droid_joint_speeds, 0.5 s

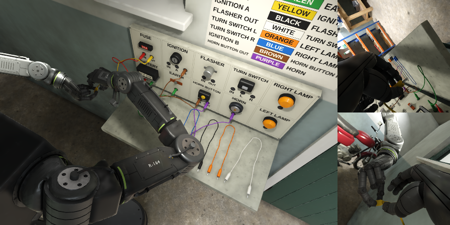R joints 56 30 -69 107 93 -40 -40, 428 93 209, 8 49 -87, -10 87 49, 22, tips 13 22 104, 20 56 106, 6 57 105, -9 34 55, -18 33 50. L joints 69 71 -99 126 116 -17 -146, 424 120 161, 77 -51 -39, 63 72 30, 7, tips 12 -28 104, 20 -47 106, 5 -47 105, -8 -36 47, -18 -35 43. Torso joints 765. Base. Camera 85 -420 868, 47 27 -84, 48 -88 -1

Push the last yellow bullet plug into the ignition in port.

[-0.06, -0.11, -0.05, -0.14, -0.04, 0.03, -0.07, 0.74, 0.000, 0.003, 0.000, 0.000, -0.004, 0.000, 0.000, -0.002, 0.000, 0.000, 0.000, 0.000, 0.000, 0.000, 0.000, 0.00, 0.00, 0.00, 0.01, -0.01, 0.00, 0.01, 1.00, 0.000, 0.000, 0.000, 0.000, 0.000, 0.000, 0.000, 0.000, 0.000, 0.000, 0.000, 0.000, 0.000, 0.000, 0.000, 0.000, 0.000, 0.000, 0.000]
